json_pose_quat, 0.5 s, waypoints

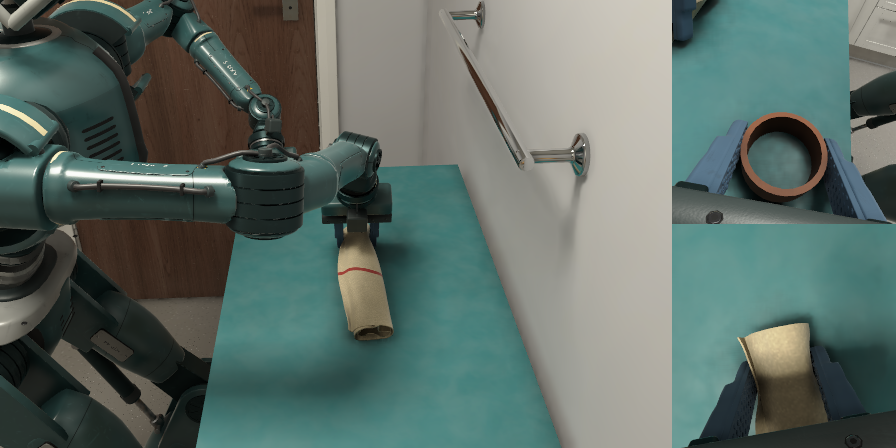R 466 107 15, 0 36 -93, 100 0 0, 44. L 311 208 16, 7 -81 -58, -100 -7 -2, 59. Base. Camera 451 -951 679, -2 86 -51, 100 0 -3
{"right": {"position": [0.466, 0.107, 0.015], "rotation": [0.130, -0.695, -0.695, -0.131], "gripper": 0.044}, "left": {"position": [0.311, 0.208, 0.016], "rotation": [0.307, 0.648, -0.608, 0.341], "gripper": 0.059}, "base": [0.000, 0.000, 0.000]}

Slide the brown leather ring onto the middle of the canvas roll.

{"right": {"position": [0.466, 0.107, 0.016], "gripper": 0.019}, "left": {"gripper": 0.055}}
